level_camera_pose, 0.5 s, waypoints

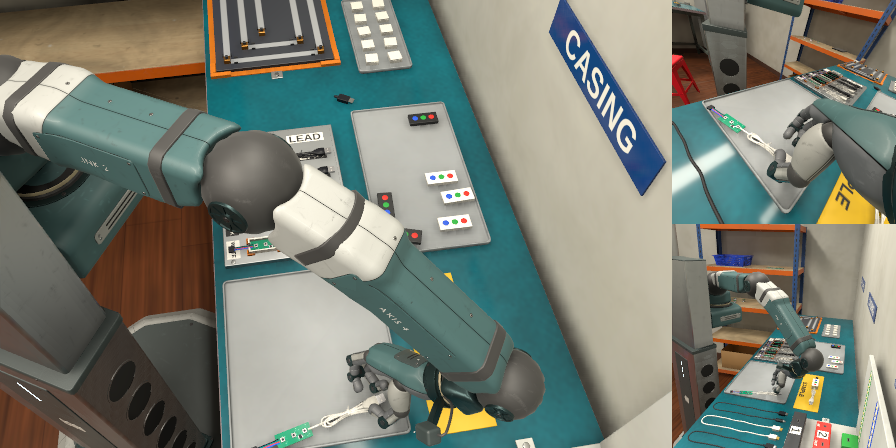R 33 814 261, -39 89 -25, -54 0 84, 11, tips 18 29 106, 17 66 108, 6 43 74. Base. Camera 846, -1 82 57, 100 1 0
R508704315461589475446500584011t500500500i500500500m500500500 B500500500

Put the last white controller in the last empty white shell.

R508710315461589475446500584012i500499500
